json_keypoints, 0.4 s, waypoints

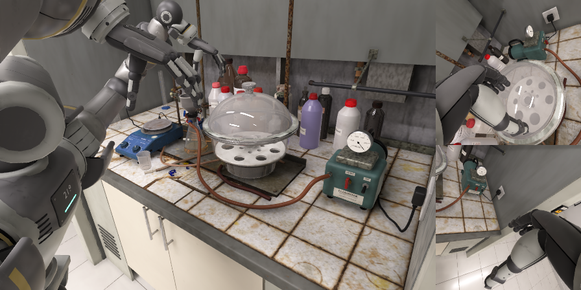R 365 5 456, 0 0 -100, 100 0 0, 81, tips 13 -10 103, 18 89 104, 3 90 105, -11 90 102, -24 88 86. L 460 447 397, 0 0 -100, -100 0 0, 66, tips 13 0 104, 18 -78 105, 3 -79 105, -10 -79 102, -23 -80 90. Camera 417 -397 574, 6 89 -45, 99 -10 -6
{"right": {"points": [365.4, 4.4, 575.8, 315.0, 4.5, 455.8, 415.6, 4.5, 455.7], "thumb": [12.5, -10.3, 103.3], "index": [17.8, 89.0, 104.3], "middle": [3.3, 89.6, 105.3], "ring": [-10.6, 89.9, 102.2], "little": [-23.7, 87.8, 85.8]}, "left": {"points": [460.5, 447.4, 517.2, 417.3, 447.4, 397.2, 503.7, 447.5, 397.2], "thumb": [12.5, 0.1, 104.5], "index": [17.8, -78.5, 105.0], "middle": [3.2, -79.2, 105.0], "ring": [-10.4, -79.2, 102.3], "little": [-23.1, -79.9, 89.9]}}

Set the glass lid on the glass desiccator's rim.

{"right": {"points": [365.3, 4.3, 575.9, 314.9, 4.4, 456.0, 415.5, 4.4, 455.9]}, "left": {"points": [463.1, 447.4, 516.3, 419.4, 448.5, 396.3, 506.6, 447.3, 396.2], "thumb": [12.4, -0.1, 104.5], "index": [17.8, -78.4, 105.0], "middle": [3.2, -79.0, 105.0], "ring": [-10.6, -78.7, 102.3], "little": [-23.0, -80.1, 90.0]}}
